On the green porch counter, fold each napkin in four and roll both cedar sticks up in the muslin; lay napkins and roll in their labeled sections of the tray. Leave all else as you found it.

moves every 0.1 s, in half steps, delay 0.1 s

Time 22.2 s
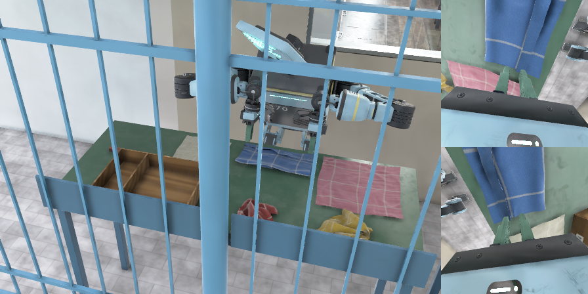C535 R528777659491597476469475408015e460733696 L591777637491597476531526592014e672731638

R500518476525500490496 L486518478525498490495
R499520482527500490500 L491522483527500490500
R498522488527500492495 L496524488527500490495
R499526492523500492500e507514491 L497526492523500492500
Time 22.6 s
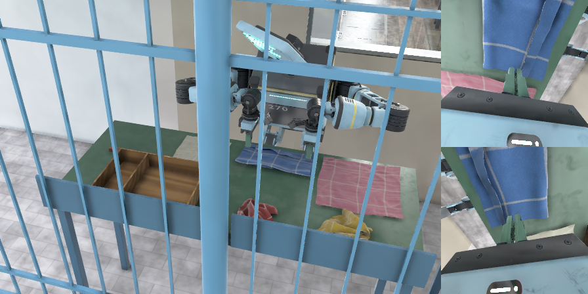C535 R528781654499600495468495405000e461737694 L589781633499600495532505595000e667733636

R499530496521500493500 L497528494521500495500
R498530498519500495500 L500530498519500495500
R498528500515500496500 L500528500515500496500
R500516500508500497500 L500516500508500497500
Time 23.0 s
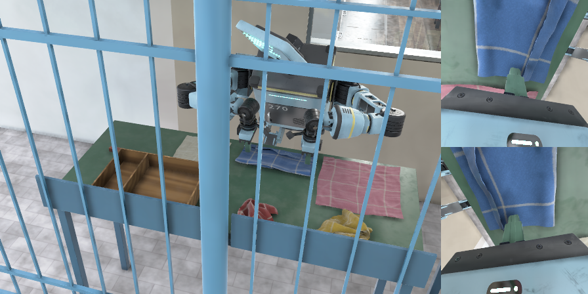C535 R528787653503599511468512406000e463741692 L589787632503599511532488594000e663738634

L500504502
L500500502500500500500
hold
R500500502 L500500500
R503500508 L503500506
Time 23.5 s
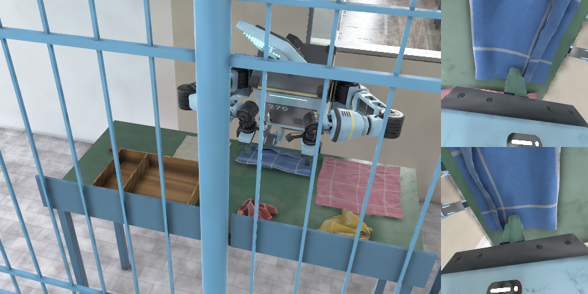C535 R528789654504599513469514406000e463743691 L589788632504599513532486594000e663739634

R504500512 L504500514
R504500515 L504500515
R505500517 L507500517
R507500517 L507498517
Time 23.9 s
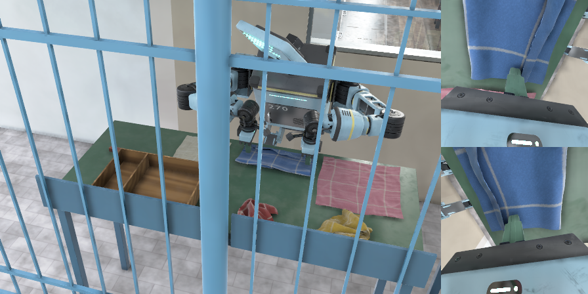C535 R529789656504599513469514406000e463743692 L589788634504599513532486594000e664739634

R507500519 L507498519
R507498519 L507496519
R507498521 L509496521
R507498521 L510496523
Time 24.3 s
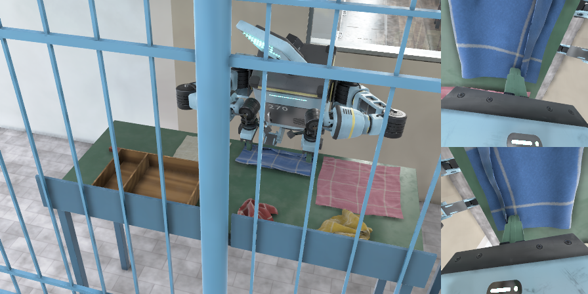C535 R530788660504599513468514406000e462743692 L591788639504599513532486594000e665739634

R507498521498500502500 L508496523498500500500
R507500521492500503500 L507500521492500503500e509492505
R507500519488500502500e495490507 L507502521488500504500e513486508
R507502519488500502500 L507504521488500504500e513492506
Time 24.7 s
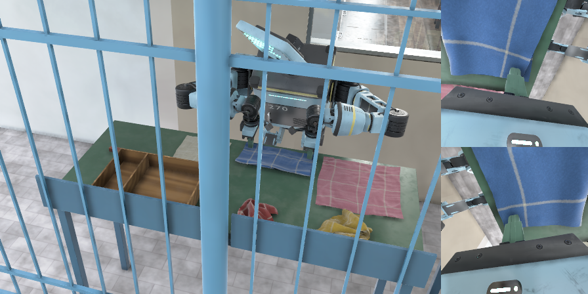C535 R532788664503599511468511406000e461743693 L592787643503599511532489594000e668738635

R507500517488500504500 L505502519488500504500
R507504517490500504500 L505506519490500504500
R506502515492500503500 L507504517492500501500
R506500515 L506500515
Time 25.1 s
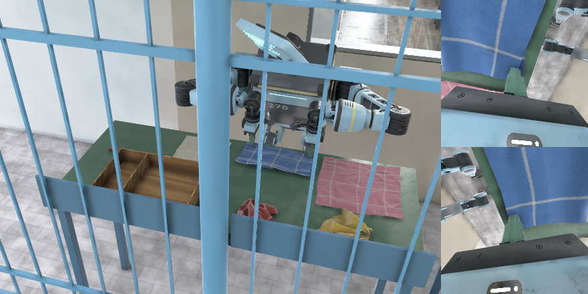C535 R533789669501600502468502405000e460740694 L594788648500600502532498595000e670737636

R506500515 L507500517
R504500515 L505500517
R504500514 L504500515
R503500508
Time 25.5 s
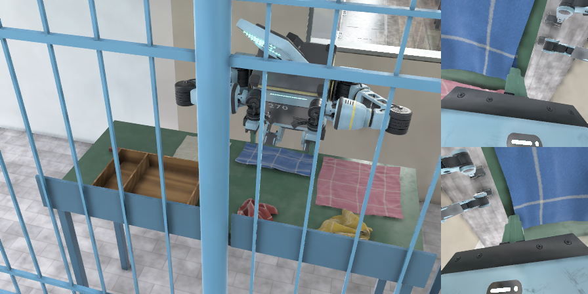C535 R534789672500600500468500405000e461740694 L595788651500600500532500595000e670737636

hold
hold
L500500500
hold
R500500500500500500510 L500500500500500500510
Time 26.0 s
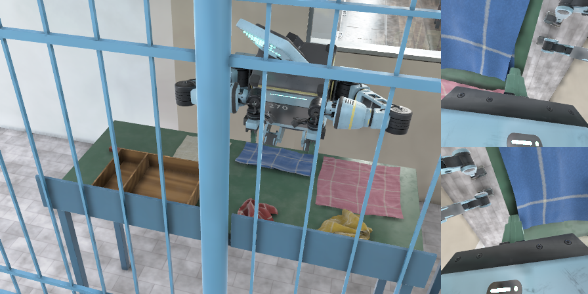C535 R535789673500600500468500405000e461740694 L595788652500600500532500595000e670737636

R502488498500506500508 L499488496500504500508
R505472495500516498508 L500468488500512500513
R511460492500522498500 L499456480500516500500
R513456492500526500508 L497454478500518502507
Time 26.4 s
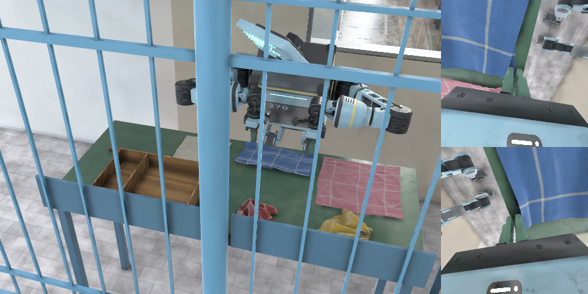C535 R535786672500600500463500407012e461738694 L595785651501600500536500593012e671735637

R513460490500526500500 L497460478500518500500
R515468490500526500500 L497466478500518500500
R519478489500528500500 L494476477500522500500
R522484486500532500503 L492484473500528502504
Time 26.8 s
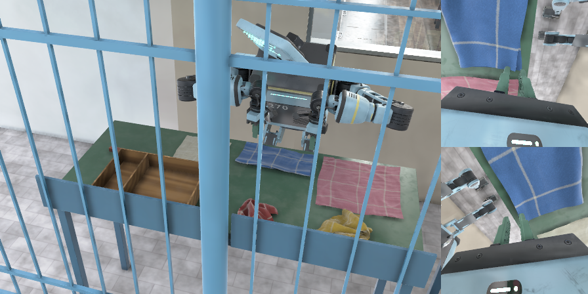C535 R538778670500600500446500416020e464733692 L595776647500600500548500588019e670732637

R524490486498532500500 L491490471502532502500
R526492486498534500500e524480486 L491490467502534500500e493498495
R530490483498536498500e528478483 L488490465502534500500e488494498
R534490483500536498504e531480481 L488492463500536500504e488502498
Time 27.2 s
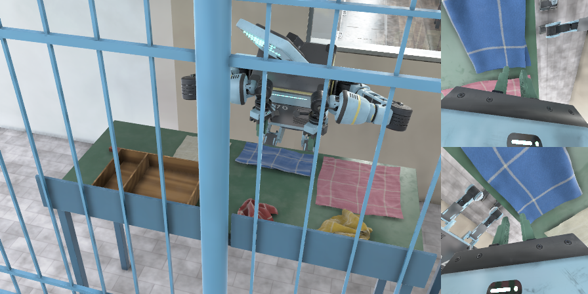C535 R543775668500600499427500431023e469729688 L593773640500600502567499575023e669733636

R538492482500536498500 L488494461500538502500e483504495
R541492479498538500500 L488494459502538502500
R545492479498540500500 L488492461502538502500
R547494478498538498504 L488494463502540500504
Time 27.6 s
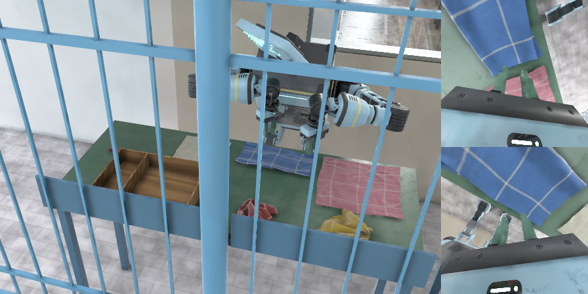C535 R551773664500600498411499454027e477725684 L590772632500600504585498553027e666733635

R547496478498538498500 L487496466502540500500
R549496478500538498500 L489498469502538502500
R551496478500536500500 L490498473502536502500
R551498478498534500500 L492498477500536502500e487492496
